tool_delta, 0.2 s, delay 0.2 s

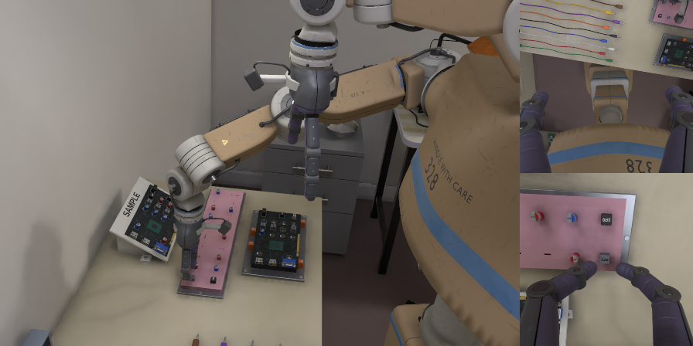R -108 797 842, 0 100 0, -10 0 -100, 20, tips 0 -19 146, 0 18 147. L 81 378 629, 0 100 0, -11 0 99, 126, tips 0 75 146, 0 -74 147. Base. Camera 848, 3 54 84, 100 -6 0

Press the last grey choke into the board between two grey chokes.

R500499505500500501501t500500500i500500500 L500501500500500500500 B500500500
